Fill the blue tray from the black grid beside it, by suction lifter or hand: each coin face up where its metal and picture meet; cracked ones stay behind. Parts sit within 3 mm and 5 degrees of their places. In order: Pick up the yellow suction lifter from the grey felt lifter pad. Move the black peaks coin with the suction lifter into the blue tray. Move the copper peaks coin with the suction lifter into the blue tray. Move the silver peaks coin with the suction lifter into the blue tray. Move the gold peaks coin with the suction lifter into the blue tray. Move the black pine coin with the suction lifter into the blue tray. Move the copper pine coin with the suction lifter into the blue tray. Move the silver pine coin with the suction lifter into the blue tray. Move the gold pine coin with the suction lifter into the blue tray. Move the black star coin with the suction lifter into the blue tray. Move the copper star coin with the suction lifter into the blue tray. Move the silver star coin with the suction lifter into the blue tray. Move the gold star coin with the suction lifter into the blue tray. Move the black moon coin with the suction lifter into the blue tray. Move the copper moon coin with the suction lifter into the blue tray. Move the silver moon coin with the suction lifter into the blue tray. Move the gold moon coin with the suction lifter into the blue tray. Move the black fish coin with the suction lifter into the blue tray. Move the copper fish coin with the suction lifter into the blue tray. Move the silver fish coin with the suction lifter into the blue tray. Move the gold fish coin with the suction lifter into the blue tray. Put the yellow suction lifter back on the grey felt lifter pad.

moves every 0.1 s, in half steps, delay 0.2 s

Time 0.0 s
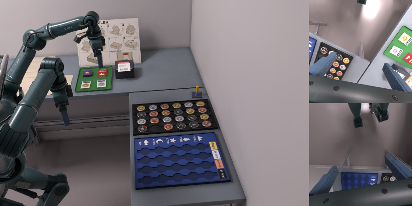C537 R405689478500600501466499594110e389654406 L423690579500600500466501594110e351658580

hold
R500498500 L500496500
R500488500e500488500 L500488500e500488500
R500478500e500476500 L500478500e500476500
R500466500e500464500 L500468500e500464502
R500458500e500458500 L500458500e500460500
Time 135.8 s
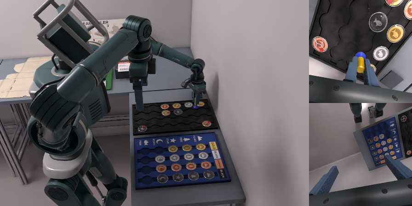C537 R484639437500600501507499600110e440604379 L548753579500600497466503594015e478675593

L516504525504504500500
L505502508
hold
hold
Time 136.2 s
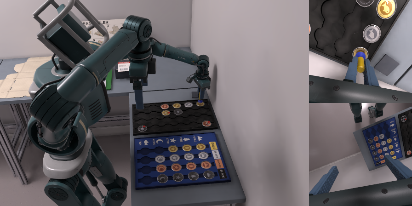C537 R484639437500600501507499600110e440604379 L552754585500600500469500595015e480676590

L501512498
L503524499
L503524499
L501516498
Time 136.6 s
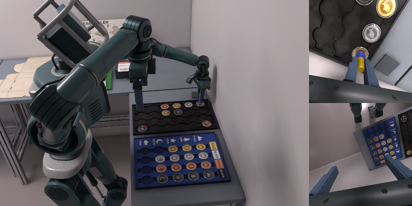C537 R484639437500600501507499600110e440604379 L552757585500600500469500595015e481677589

L500508500
hold
hold
L500504500
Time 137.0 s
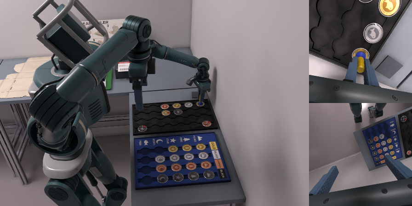C537 R484639437500600501507499600110e440604379 L552757585500600500469500595015e481678588

L500500500
L500498500
L500494500
L500486500
L497480497
L488482482500498500500e488480515
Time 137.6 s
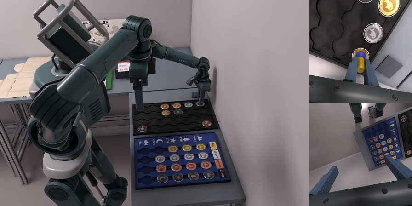C537 R484639437500600501507499600110e440604379 L552757585500600500469500595015e481677589

L475486465500494500500
L460490442500492500500
L448492424500492500500
L441492413500492500500
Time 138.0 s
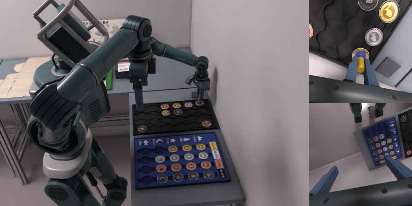C537 R484639437500600501507499600110e440604379 L549753580500600500466500594015e478674593

L437492409500492500500
L435494408500492500500
L435496406498490499500
L437498407497490501500
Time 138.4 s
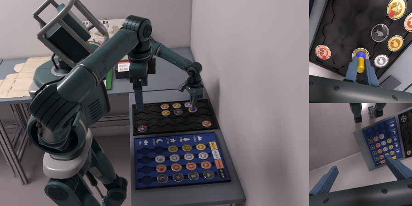C537 R484639437500600501507499600110e440604379 L536752561500600501461500592015e474672597

L437498409499492502500e513500490
L435498406500492500500e519500484
L438498405500490500500e526504476
L437500407498490499500e528508472
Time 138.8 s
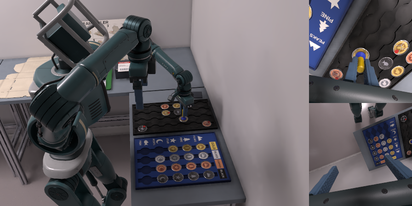C537 R484639437500600501507499600110e440604379 L521751539500600500454500589015e476672595

L437500407498492499500
L435502406500492500500
L437504407499490502500
L440504410497490501500
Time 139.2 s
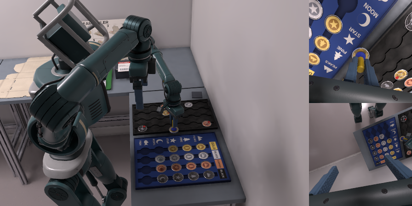C537 R484639437500600501507499600110e440604379 L509751522501600500449500586015e483675587

L444504416498492499500
L455506433500492500500
L466506450500494500500
L482504474500496500500
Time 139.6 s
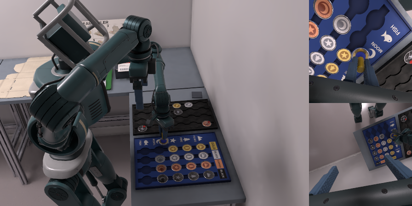C537 R484639437500600501507499600110e440604379 L496752503500600500444500583015e490680575

hold
hold
hold
L502510501
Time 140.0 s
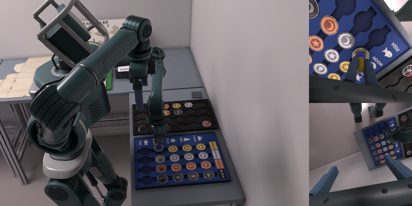C537 R484639437500600501507499600110e440604379 L493753499500600500441500581015e492681572

L504518501
L502520501
L500516500
L500514500
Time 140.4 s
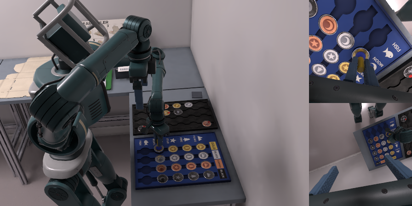C537 R484639437500600501507499600110e440604379 L494755499500600500441500581015e492683572

L500510500498500499500
L499504502487500499500
L500502506477500498500
L498502510470500499500
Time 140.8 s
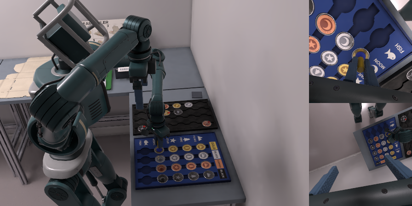C537 R484639437500600501507499600110e440604379 L493757499501600499441501581015e490684574

L498502510470500499500
L499504508481500499500
hold
hold
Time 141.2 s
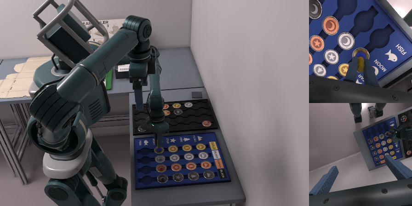C537 R484639437500600501507499600110e440604379 L493757500502597478441519579015e483684585

hold
L499496502500500500500
L500488504
L506484517502500501500e498478512
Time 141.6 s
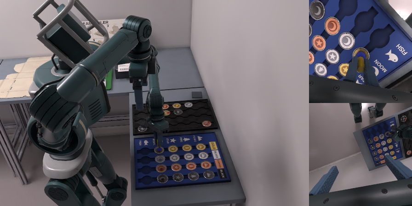C537 R484639437500600501507499600110e440604379 L493757500502597478442519579015e482684585

L513486537506500500500e490476520
L524490561508502501500e476478534
L532492579508502501500e466474543
L536494589508502501500
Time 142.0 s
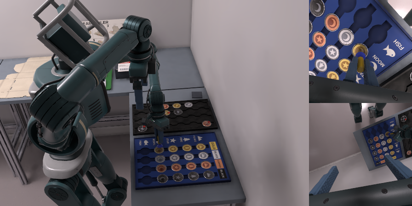C537 R484639437500600501507499600110e440604379 L496754508502598481442516580015e480679590

L537494592508502501500
L539496594508502501500
L539498594508502501500
L539498594509502499500
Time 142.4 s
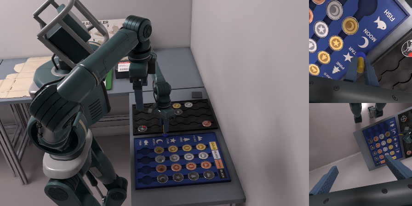C537 R484639437500600501507499600110e440604379 L503753525501599485443513581015e471674599

L539498594509502499500
L538500596510502502500
L538502596510500502500
L537504592508500501500
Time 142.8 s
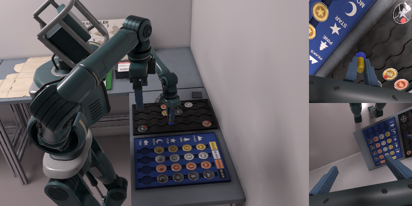C537 R484639437500600501507499600110e440604379 L511752545501600491444508583015e464672604

L534506584509502499500e488488508
L527508568508502501500
L521506551506502500500
L510504525504500500500
